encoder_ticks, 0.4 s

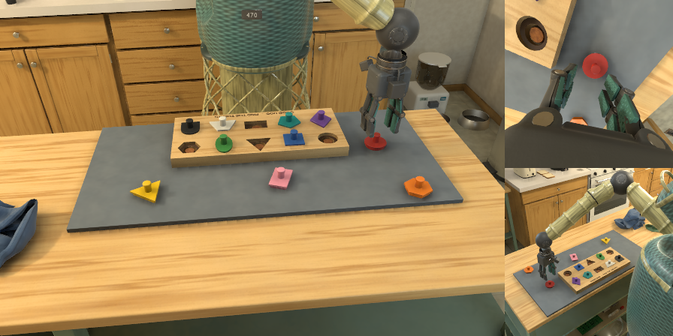R joints 121 -13 56 90 -52 -55 65, 603 316 88, -1 -1 -100, -27 96 0, 50. Torso joints 643. Base. Camera 1520 51 645, -80 -4 -60, -3 100 -2
3423,1903,2681,3073,1457,1422,2784,50,643,0,0,2048

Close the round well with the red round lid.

3405,1887,2674,3047,1450,1427,2781,50,644,0,0,2048
